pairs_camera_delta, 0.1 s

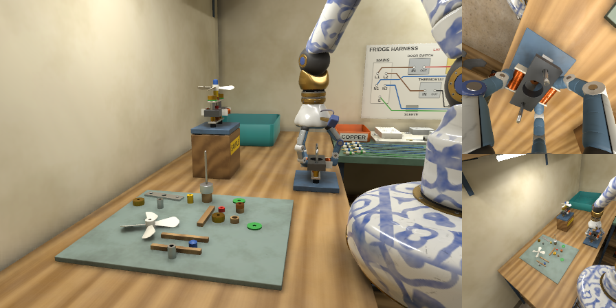R 212 17 875, 4 97 24, -97 -2 22, 62, tips 0 -54 146, 27 17 141, -28 16 144. Base. Camera 290, -1 -97 -24

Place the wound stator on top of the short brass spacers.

position x=+0 y=+0 z=+0 rotation rx=+0.0 ry=+0.1 rz=+0.0 grip=-15 thumb thumb_x=+0 thumb_y=+26 thumb_z=-4 index index_x=-4 index_y=-15 index_z=-4 middle middle_x=+3 middle_y=-15 middle_z=-3 | base forward=+0 left=+0 turn_left=+0.0
